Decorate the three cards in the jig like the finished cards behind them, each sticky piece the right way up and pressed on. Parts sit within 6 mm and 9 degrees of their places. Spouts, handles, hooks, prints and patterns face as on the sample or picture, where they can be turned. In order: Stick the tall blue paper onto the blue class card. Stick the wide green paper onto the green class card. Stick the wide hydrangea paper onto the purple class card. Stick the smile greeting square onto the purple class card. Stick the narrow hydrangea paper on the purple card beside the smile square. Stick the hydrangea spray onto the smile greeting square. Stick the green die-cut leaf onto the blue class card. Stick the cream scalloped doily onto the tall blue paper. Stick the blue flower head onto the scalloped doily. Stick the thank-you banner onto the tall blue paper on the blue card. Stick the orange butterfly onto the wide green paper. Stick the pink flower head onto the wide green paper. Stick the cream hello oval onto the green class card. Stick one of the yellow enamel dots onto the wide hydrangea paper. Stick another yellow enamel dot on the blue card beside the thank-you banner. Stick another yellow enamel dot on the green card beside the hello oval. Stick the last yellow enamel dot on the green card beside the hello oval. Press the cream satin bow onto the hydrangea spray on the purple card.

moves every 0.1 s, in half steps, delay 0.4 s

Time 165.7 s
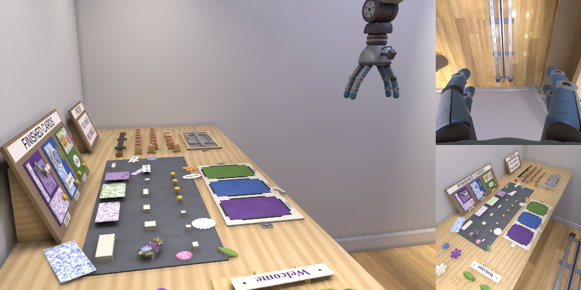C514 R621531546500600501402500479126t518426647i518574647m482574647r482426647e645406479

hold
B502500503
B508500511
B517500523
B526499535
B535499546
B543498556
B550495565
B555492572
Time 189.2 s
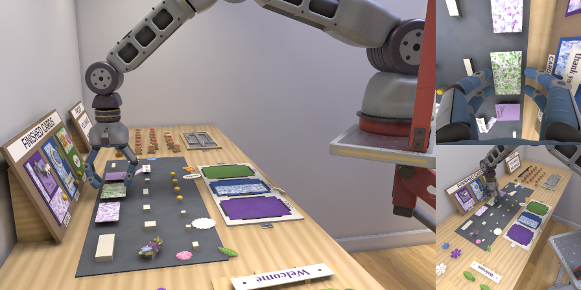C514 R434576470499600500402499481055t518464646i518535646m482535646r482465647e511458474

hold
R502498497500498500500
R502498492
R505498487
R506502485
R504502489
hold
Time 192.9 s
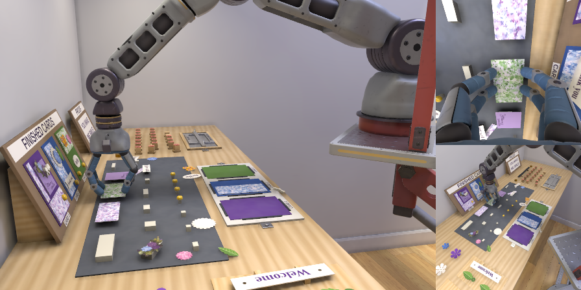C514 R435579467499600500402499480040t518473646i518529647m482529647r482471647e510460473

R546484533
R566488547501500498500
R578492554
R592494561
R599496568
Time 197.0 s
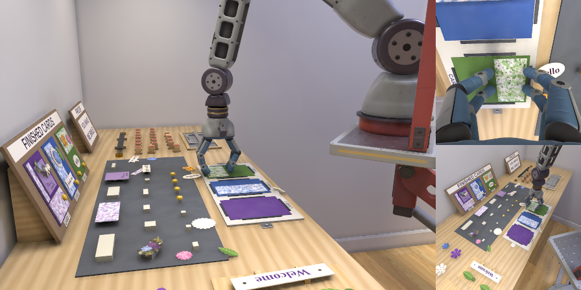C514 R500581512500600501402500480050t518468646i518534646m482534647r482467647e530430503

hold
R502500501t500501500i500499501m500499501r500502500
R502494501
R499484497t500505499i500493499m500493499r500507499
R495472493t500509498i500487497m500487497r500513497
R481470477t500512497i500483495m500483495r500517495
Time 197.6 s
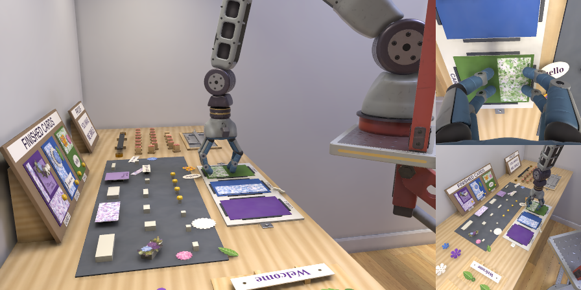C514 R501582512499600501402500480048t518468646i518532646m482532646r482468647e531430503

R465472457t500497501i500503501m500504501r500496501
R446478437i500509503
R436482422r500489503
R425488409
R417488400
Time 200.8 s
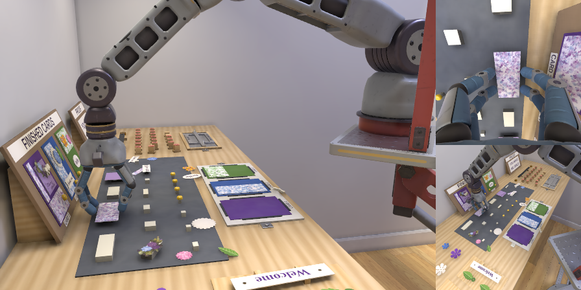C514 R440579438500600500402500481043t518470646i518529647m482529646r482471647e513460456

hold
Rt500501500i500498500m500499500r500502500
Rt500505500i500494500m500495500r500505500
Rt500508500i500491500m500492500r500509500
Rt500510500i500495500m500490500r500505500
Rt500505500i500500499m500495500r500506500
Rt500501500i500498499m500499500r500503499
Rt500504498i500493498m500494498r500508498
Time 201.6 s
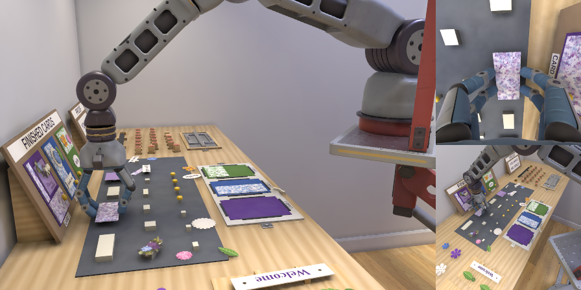C514 R440580438500600500402500481039t518472646i518527647m482528646r482473647e513461456

Rt500506498i500490498m500491497r500511497
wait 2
R500500500
R500498500
R500494500499500502500
R502490501
R506484501
R515480502
R536480505
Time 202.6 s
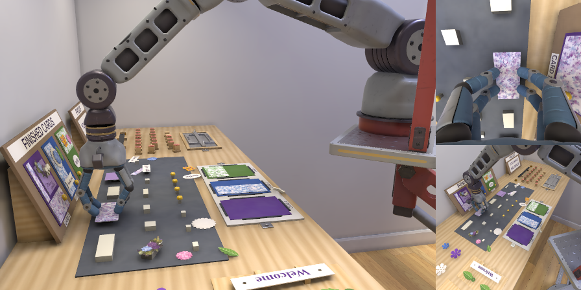C514 R440579438500600500402500481029t518478647i518523647m482523647r482476647e513460456

R558484508
R581490512
R595492515
R612494518
R623494519
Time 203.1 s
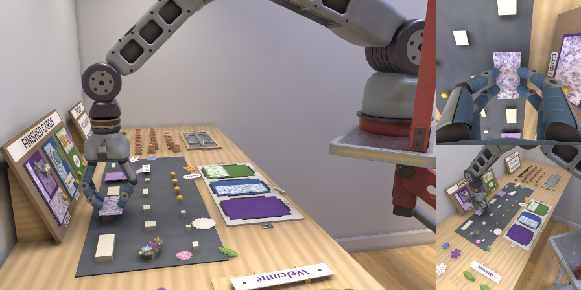C514 R443575438499600500402499481029t518478647i518523647m482523647r482476647e515454456

R629496520501500498500
R629500520
R627502519
R627504519
R627506519
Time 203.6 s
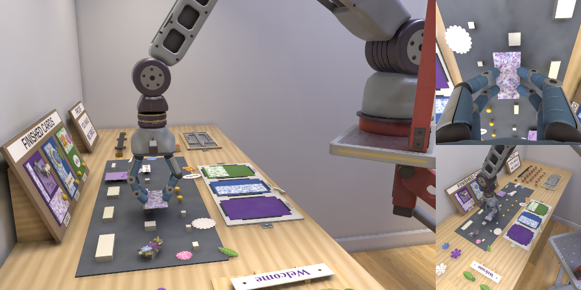C514 R468573442499600500402499481029t518478647i518523647m482523647r482476647e525437457

R627508519
R621510518
R612514518
R593518514
R576518511
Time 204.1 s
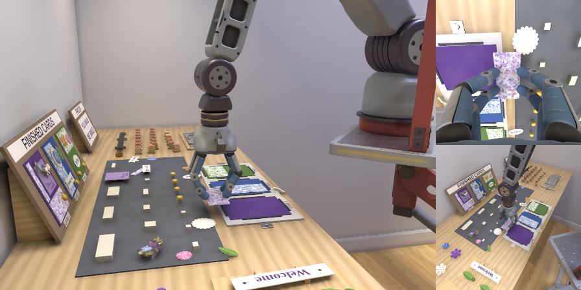C514 R501574447499600500402499480029t518478647i518523647m482523647r482476647e535424457

R551520508
R529520505
R512514502
hold
hold
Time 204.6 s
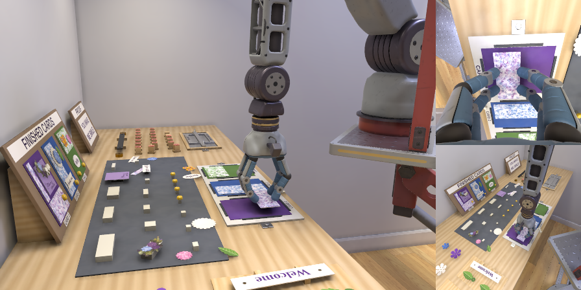C514 R527578451499600500402499480029t518478647i518523647m482523647r482476647e539422455

hold
hold
R498506499
R497512498
R498512499
hold
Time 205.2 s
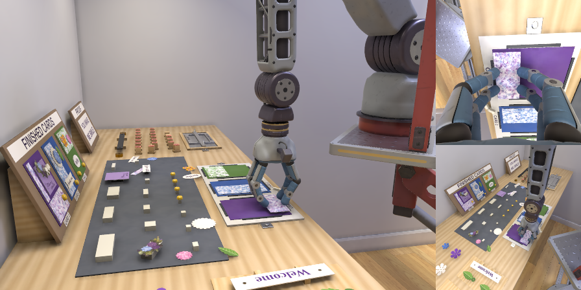C514 R531581452500600500402500480029t518478647i518523647m482523647r482476647e537424454

hold
R500504500
R500502500t500503499i500493498m500494498r500508498
Rt500499499i500499499m500499499r500502499
Rt500496500i500503500m500503500r500499500
Rt500496500i500504500r500498499
Rm500503500
R500498500r500498500
R498494499
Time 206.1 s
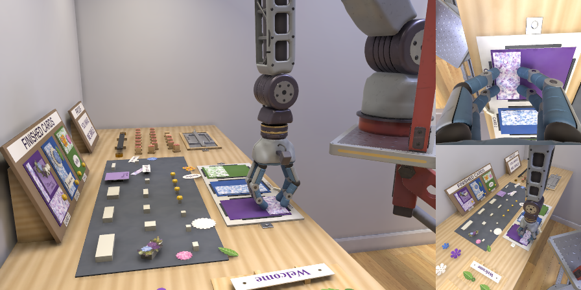C514 R531582451500600500402500480029t518478646i518523646m482523646r482475647e536425453

R489494499
R480498495
R481502496
R489504499
R496506500
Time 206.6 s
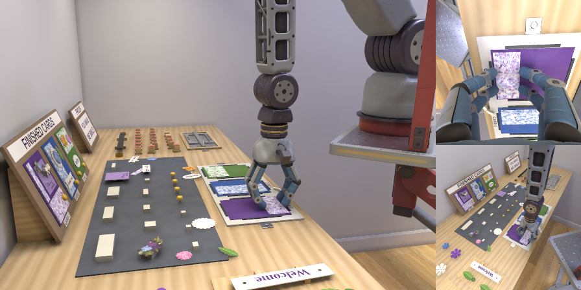C514 R531581451500600500402500480036t518474646i518526646m482526646r482474646e536425453

R498506499
hold
hold
R500500500t500495500i500504500m500504500r500496501
R500494500t500490500i500507500m500507500r500492501
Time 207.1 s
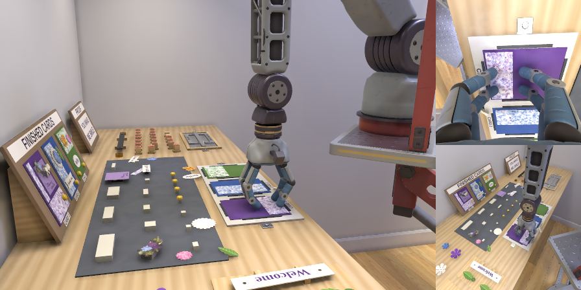C514 R527582451500600500402500480036t518474646i518526646m482526646r482473646e536425454

R500484500t500488500i500510500m500510500r500487500
R494472503i500509500m500509500
R472470512r500495500
R449472524t500499500
R426478534
R412482542
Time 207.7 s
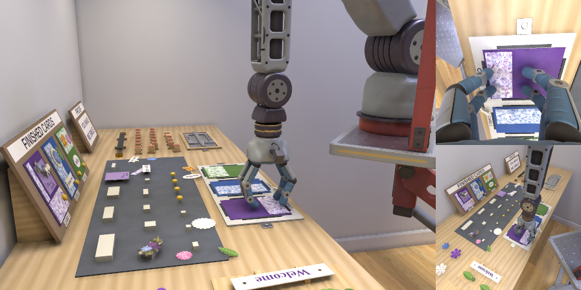C514 R527580451500600500402500480052t518465646i518533647m482533646r482466647e537424454

R394488548
R386488555
R378492557
R379494558
R379496555
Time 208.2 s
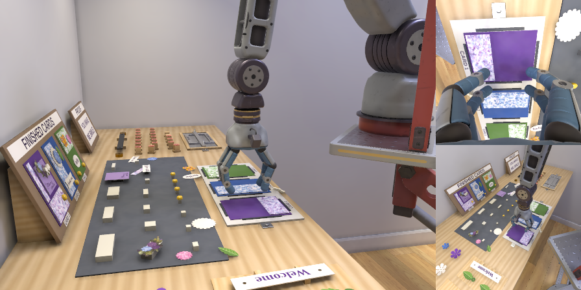C514 R513574457500600500402500480061t518461646i518538647m482538646r482461647e538420463

R380496556
R378498557
R379502558
R379502555
R380504556
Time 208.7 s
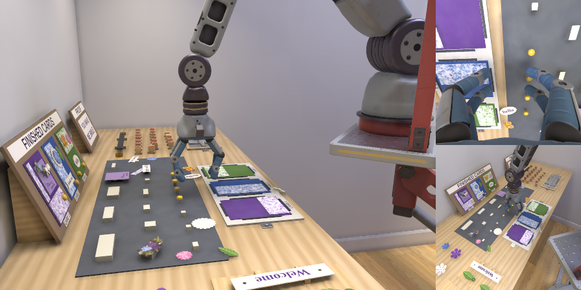C514 R487572470500600500402500480061t518461646i518538647m482538646r482461647e530427474

R385506552
R395508551
R409508543
R425510535
R448512523
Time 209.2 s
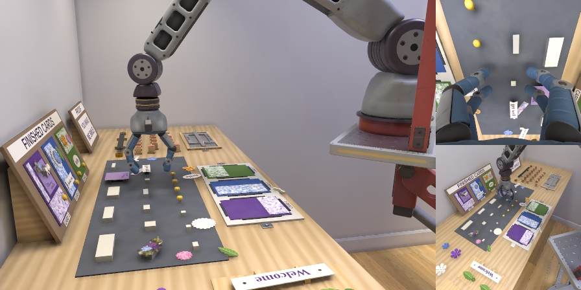C514 R453571486500600500402500480061t518461646i518538647m482538646r482461647e519442483

R468512516
R484506507
hold
hold
hold
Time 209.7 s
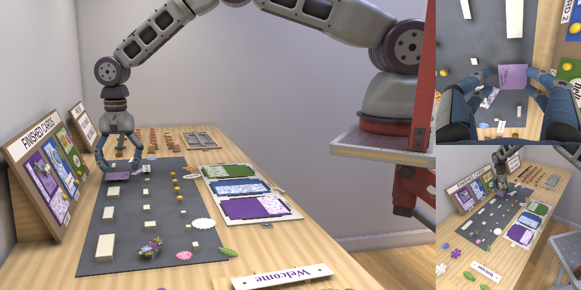C514 R431574496500600500402500481061t518461646i518538647m482538646r482461647e510460489

hold
R499510502
R499518502
R499522502
R499516502
R500514500
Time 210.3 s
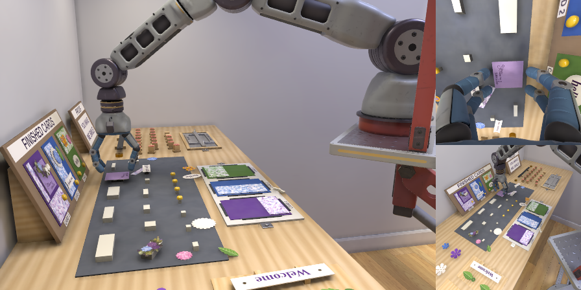C514 R429575497500600501402500481061t518461646i518538647m482538646r482461647e510463489

R502510501
R500506500
hold
hold
hold
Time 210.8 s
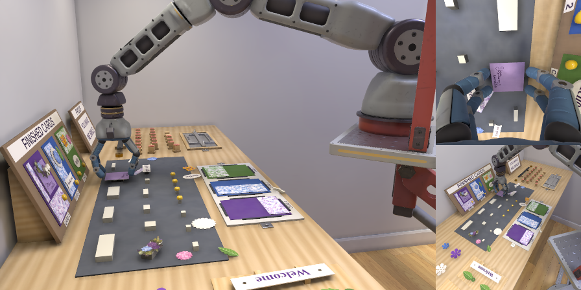C514 R429579497500600501402500481061t518461646i518538647m482538646r482461647e509466489

Rt500502500i500498500m500498500r500502500
Rt500505500i500495500m500495500r500505500
Rt500508500i500491500m500491500r500509500
Rt500510500i500490500m500490500r500511500
Rt500503499i500496499m500496499r500505499
Rt500505499i500492498m500492498r500509498
hold
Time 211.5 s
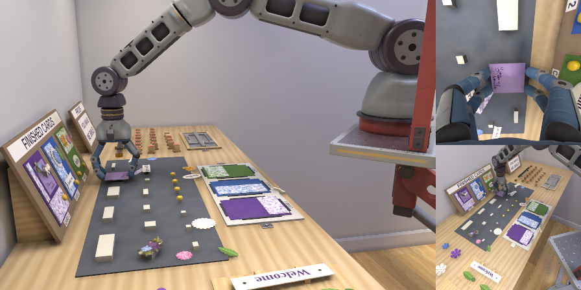C514 R429580497500600501402500481059t518462646i518538647m482538646r482462647e508466489

hold
R500500500
R500498500498500499500
R500492500
R503488499
R506482497
R517480491
R534480480
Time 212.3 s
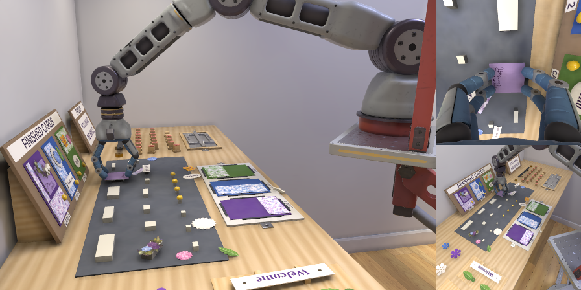C514 R429579497500600500402500481045t518470646i518531646m482531646r482467647e508466490

R554484471
R574490459
R590492450
R605494440500500500500
R615494439
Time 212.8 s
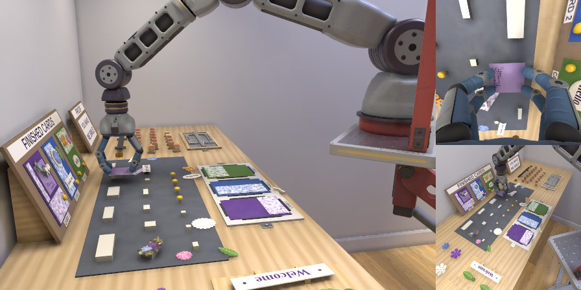C514 R434575495500600500402500481045t518470646i518531646m482531646r482467647e510460489

R620496435
R620500435
R620502435
R620504435
R620506435
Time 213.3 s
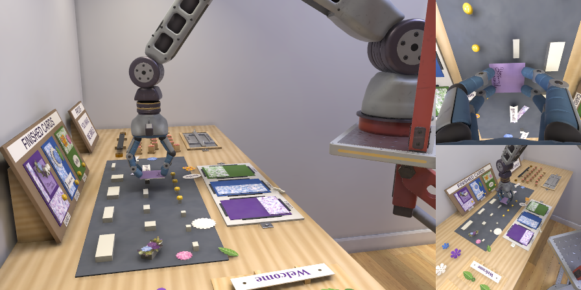C514 R456573483499600500402499481045t518470646i518531646m482531646r482467647e519441481

R620508435
R613510440
R603514444
R589518454
R573518461
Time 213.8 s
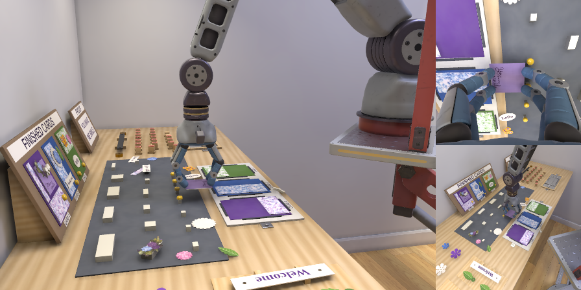C514 R490574464499600500402499481045t518470646i518531646m482531646r482467647e530428471

R547520474
R528520484
R510514494500500500500
hold
R500500500
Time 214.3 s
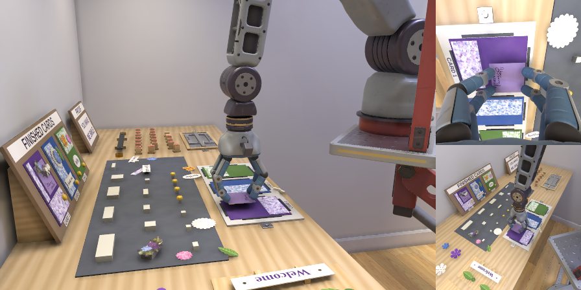C514 R513578452499600500402499481045t518470646i518531646m482531646r482467647e535424459

hold
hold
R498502499
R498506499
R498510499
R500510500
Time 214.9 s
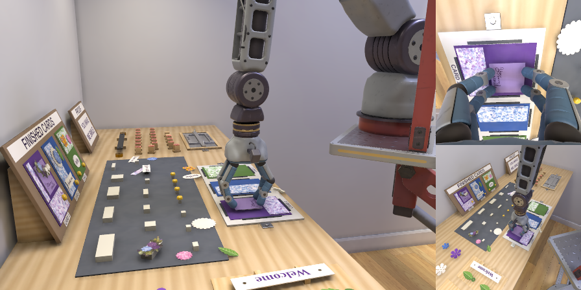C514 R515581450499600500402499481045t518470646i518531646m482531646r482467647e534426456

hold
R500504500
hold
hold
Rt500503499i500494499m500493499r500508499
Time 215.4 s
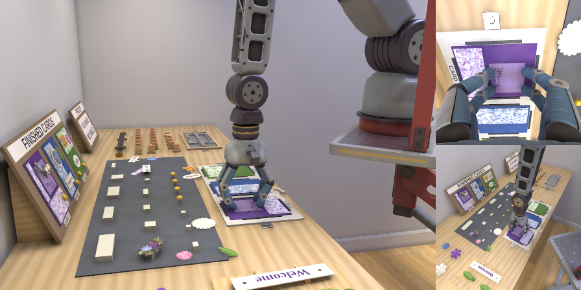C514 R515582450499600500402499481045t518470646i518531646m482531646r482467647e533427456

R500502500t500500499i500498500m500498500r500504500
Rt500496500i500503500m500502500r500499500
Rt500495501i500505500m500504500r500497500
Rm500505500
Rr500497500
R500498500m500502500r500497500
R498494499r500497500
R489494499
R480498495r500500501
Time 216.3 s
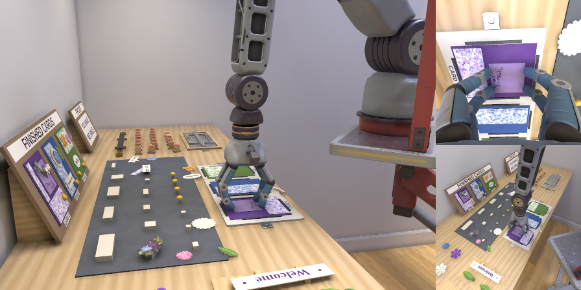C514 R515582450500600500402499481054t518465647i518535646m482535646r482466646e533427456

R480502495r500501500
R489504499
R497506501
R498506499
hold
